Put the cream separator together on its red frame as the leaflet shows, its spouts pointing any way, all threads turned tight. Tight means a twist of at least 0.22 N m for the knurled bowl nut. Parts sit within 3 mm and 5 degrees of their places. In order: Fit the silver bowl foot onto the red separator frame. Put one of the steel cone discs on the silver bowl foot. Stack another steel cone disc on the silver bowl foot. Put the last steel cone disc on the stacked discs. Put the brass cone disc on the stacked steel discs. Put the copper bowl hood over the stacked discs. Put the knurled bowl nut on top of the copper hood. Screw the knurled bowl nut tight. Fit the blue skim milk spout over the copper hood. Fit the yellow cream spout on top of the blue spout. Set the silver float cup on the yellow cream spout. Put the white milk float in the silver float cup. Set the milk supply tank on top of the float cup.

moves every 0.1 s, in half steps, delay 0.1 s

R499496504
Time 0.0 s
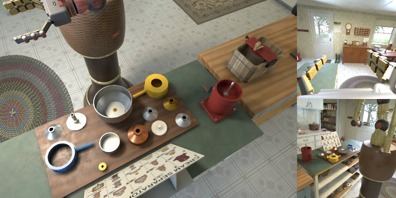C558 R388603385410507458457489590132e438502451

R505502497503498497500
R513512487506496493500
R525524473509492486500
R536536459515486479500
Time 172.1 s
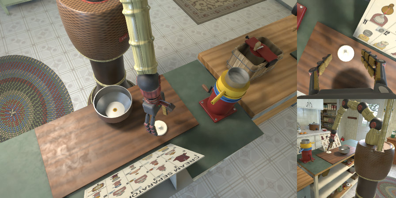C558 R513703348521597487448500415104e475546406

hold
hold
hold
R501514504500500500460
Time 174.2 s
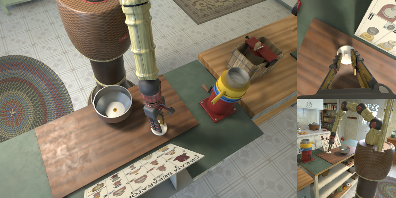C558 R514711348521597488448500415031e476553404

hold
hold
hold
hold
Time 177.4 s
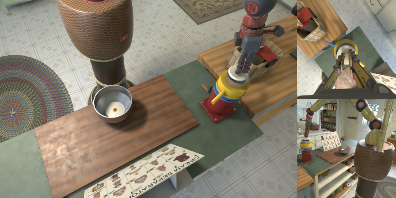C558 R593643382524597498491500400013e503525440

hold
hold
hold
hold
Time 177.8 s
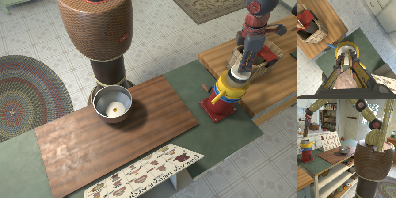C558 R593643382525597498491500400013e503525440

hold
R496498499
hold
R494496499
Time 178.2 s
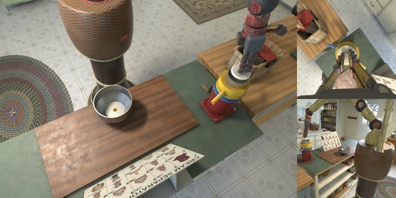C558 R593643382524597498491500400013e503525440

hold
hold
R496510499
R496524499
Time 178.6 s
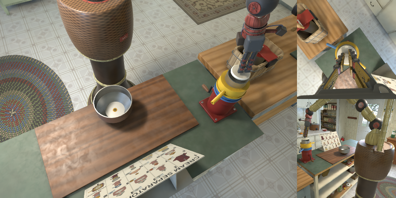C558 R593643382525597498491500400013e503525440

R496534499
R496532499
R496528501
R496522501
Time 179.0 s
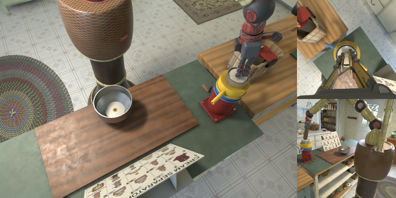C558 R593651381524597498491500400013e505529438

R496512501
hold
hold
hold
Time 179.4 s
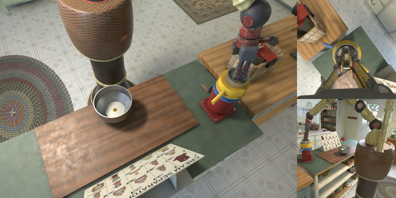C558 R593654382524597498491500400013e506530438

hold
R494496501
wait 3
R498496500500500500519
hold
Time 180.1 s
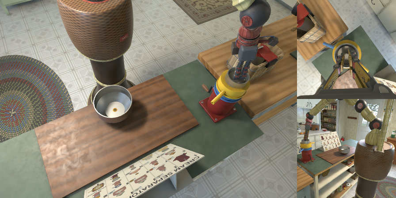C558 R593654382524597498491500400013e505530438

hold
R496496501
hold
hold
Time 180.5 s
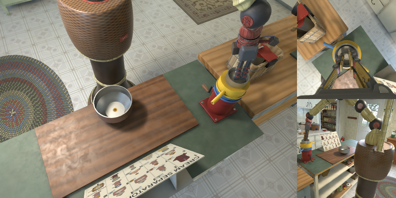C558 R593654382524597498491500400028e505530438

hold
hold
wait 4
R494484499
R492464500
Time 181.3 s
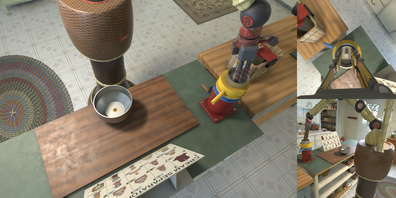C558 R593653382524597498491500400032e505529438

R472452496498504500500
R442452493499510498500
R412468490499514498500
R395490486499516498500
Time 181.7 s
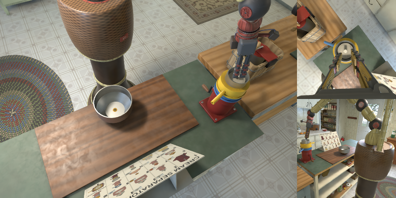C558 R582644380525597495485499401032e497519441

R389510484500518498500
R391520485500518498500
R393524485498518500500
R393524485498518500500
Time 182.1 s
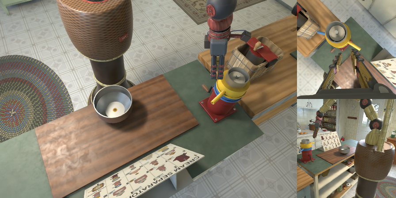C558 R561648377527596492473499404032e485512440

R390522487499518498500
R390524489499518498500
R390524487498518500500
R390524487498518500500
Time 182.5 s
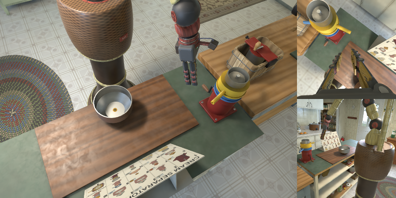C558 R537654374527595487460499408032e475509438

R392524487499518498500
R392524487499518498500
R390524487498518500500
R390524489498518500500
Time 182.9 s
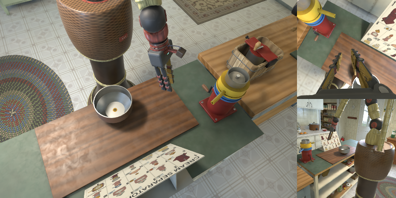C558 R514659370527594482448499415032e464509435

R392524489498518500500
R392524489498518500500
R392524489498518500500
R392524489498518500500
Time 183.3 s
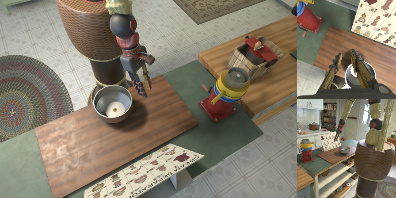C558 R487666366526594477435499424032e452512434

R394524489498518500500e453518481
R394524489499518498500e452516476
R394526489499518498500
R394526489498518500500
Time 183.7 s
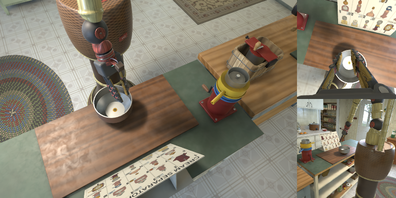C558 R466671363525593473427500432032e440517432

R396526490498518500500
R401532491498518500500
R423538494498514500500
R456540496498508501500
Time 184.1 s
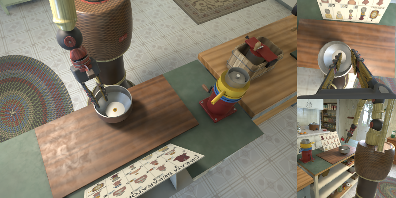C558 R444679360523592469419501442032e429524431

R482530500
R495512503
hold
hold
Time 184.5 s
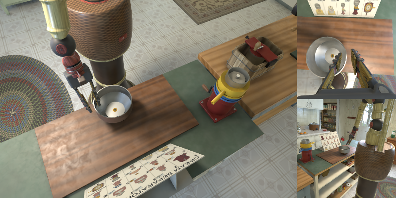C558 R439684360522592468417500444032e428528430

hold
hold
hold
R503496503
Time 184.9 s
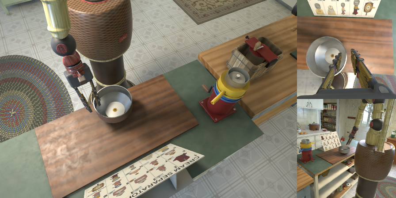C558 R439684360522592468417500444032e428528430

hold
hold
hold
hold
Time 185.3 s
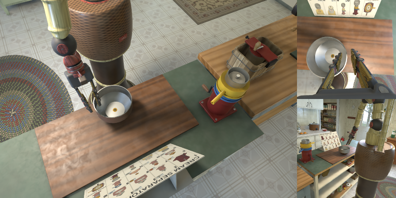C558 R440684360521592468417500444032e428528430

R501516502
R501538502
R499554504
R500556502
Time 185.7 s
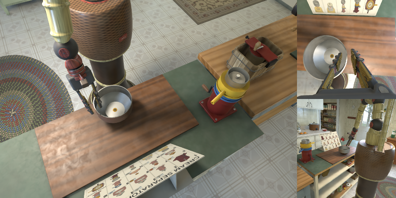C558 R440694360522592469417500444032e428535428

R499546504
R499532504
R499516504
hold
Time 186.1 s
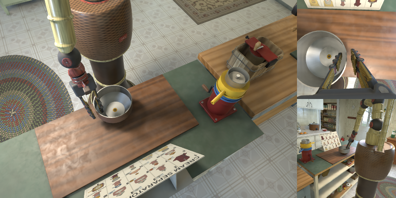C558 R440700360522592468417500444032e428543427

hold
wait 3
R499496504500500500468
hold
hold
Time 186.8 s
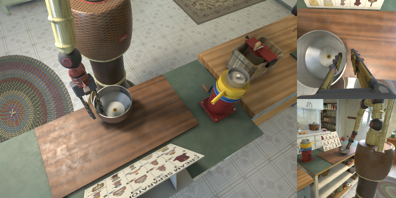C558 R440700360521592468417500444032e428543427

hold
hold
hold
hold
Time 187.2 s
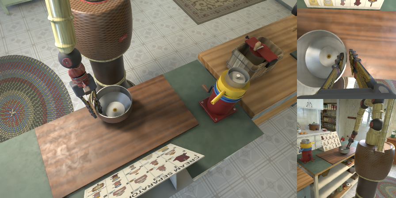C558 R440700360522592468417500444011e428543427

hold
hold
hold
hold
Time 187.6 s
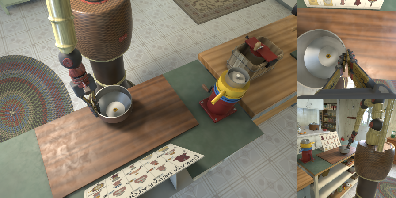C558 R440700360521592468417499444003e428543428

hold
R501484502
R504464501
R520444503500496498500
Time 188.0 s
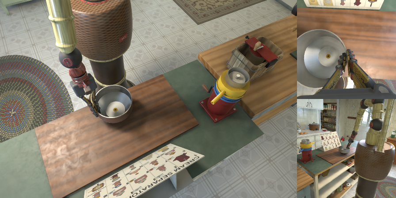C558 R440699359521592468417499444003e428540428

R543426502500492498500
R565420503500488498500
R580426500500482498500
R590436501503480497500
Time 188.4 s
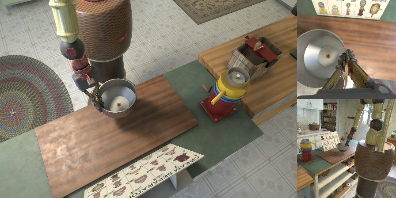C558 R453682359523592469423498436003e435527430

R593442499503480497500
R595444500500480498500
R594444501500480498500
R594442503501480496500
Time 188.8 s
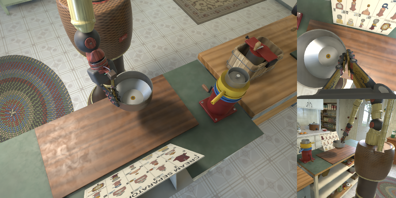C558 R474671359527593474433498426003e445517430

R594442503501478496500
R594444501501480496500
R595444500501480496500
R595444500502480499500
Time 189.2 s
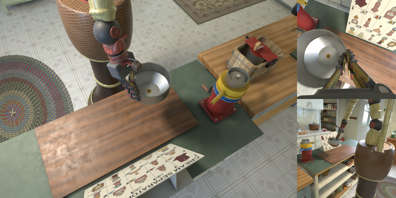C558 R495659359532592478445499416003e453510432

R594444501502480499500
R594444501500480498500
R594442501501480496500
R594442501501480496500
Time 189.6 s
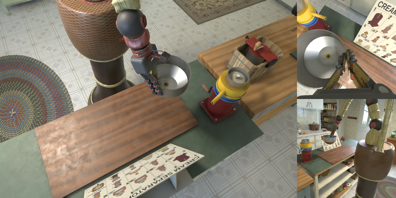C558 R513649358534593483457499410003e461507434

R592442501501480496500
R592442501500480498500
R595444500500480498500
R597446500500482498500
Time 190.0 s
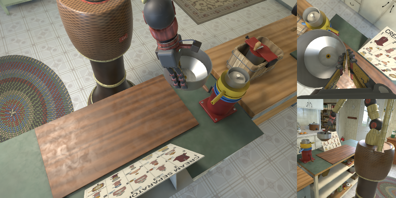C558 R534638358536593488472499404003e468507436

R598454502500482498500
R600460505501484496500
R601470505501486496500
R603480506500488498500
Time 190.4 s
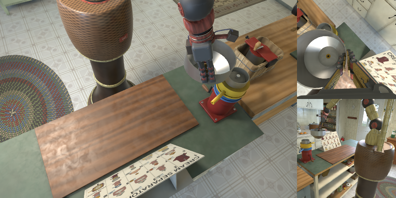C558 R556629358537592493484499401003e478511435

R603490506500492498500
R603498508502494499500
R599506509
R582512509501498496500
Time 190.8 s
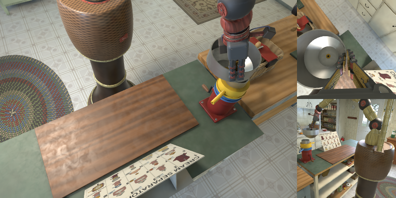C558 R579629359537593496491500400003e491521432

R560510508
R532504503
R508498502
hold
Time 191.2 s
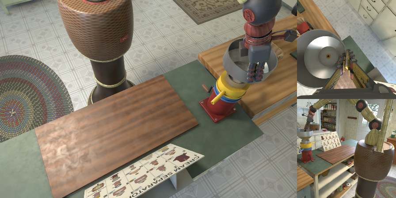C558 R592632360538592496491499400003e496526432

hold
hold
hold
hold
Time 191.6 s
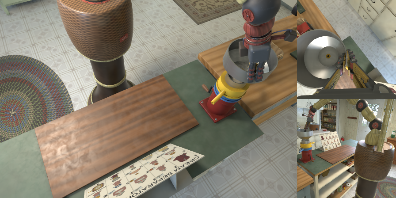C558 R591632360539592496491499400003e496526432

R496494499
hold
hold
hold
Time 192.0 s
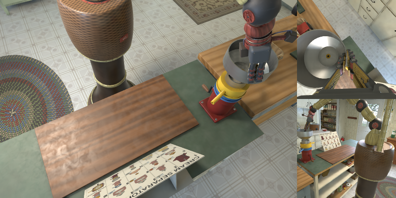C558 R591632360538592496491499400003e495526432

R493508503502500500500
R493522503500500502500
R493524503
R495516503
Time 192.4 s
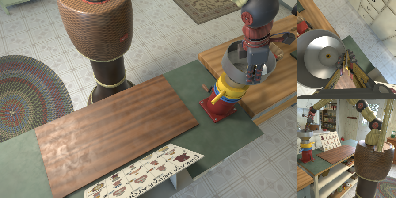C558 R591635360538593495491498400003e496527431

R495506503
hold
hold
R498500501500500502524
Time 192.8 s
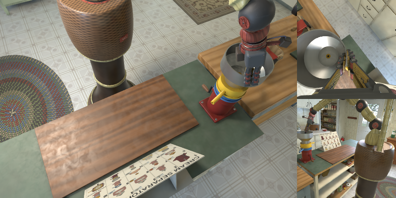C558 R590637360538592495491498400003e496528431

hold
hold
hold
hold
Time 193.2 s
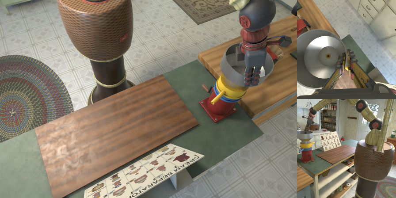C558 R590637360537593495491498400012e497528431

R496494501
hold
hold
hold
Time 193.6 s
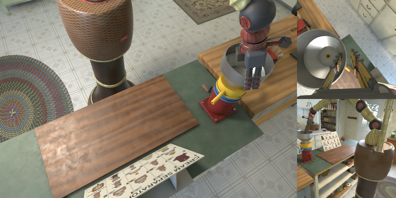C558 R590637360537593495491498400030e497528431

hold
hold
hold
R498486501
R498468501
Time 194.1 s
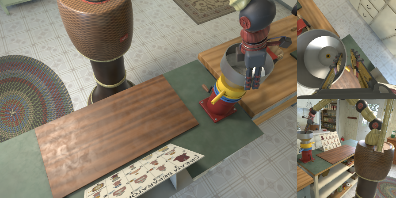C558 R591636360537593495491498400030e497528431

R496448501
R496432501
R488424507
R475428521
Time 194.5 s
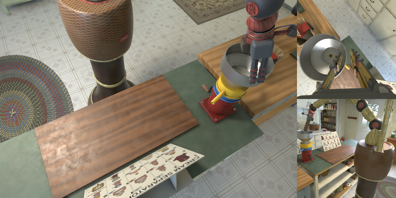C558 R590624360537593495491498400030e494522434

R459440534
R451452542
R446464547
R444470546
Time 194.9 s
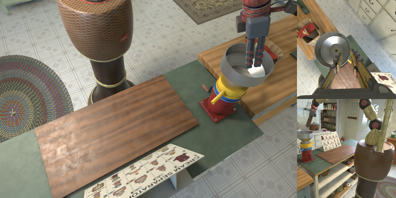C558 R580613369537593494491498400030e485510442

R449474542
R462480532
R475488521
hold
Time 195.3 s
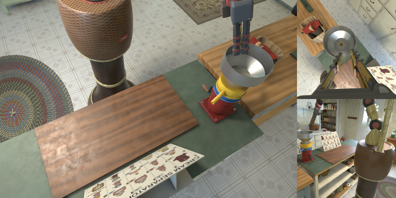C558 R571610376537593494491498400030e478503448

hold
hold
hold
hold
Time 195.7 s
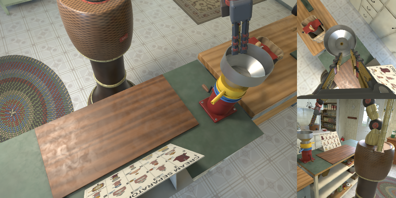C558 R572610376537593495491498400030e478503448

hold
R495494503
R495494503
hold
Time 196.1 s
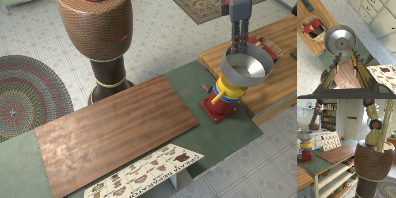C558 R571609377537593495491498400030e478502449

hold
hold
hold
R496496501
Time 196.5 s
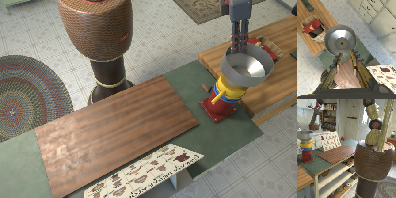C558 R571609377537593495491498400030e478502449

hold
hold
hold
hold
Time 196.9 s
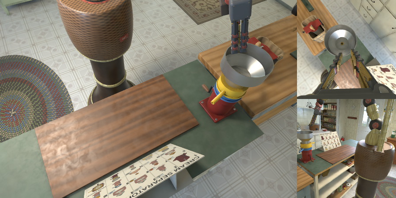C558 R571609377537593495491498400030e478502449

done
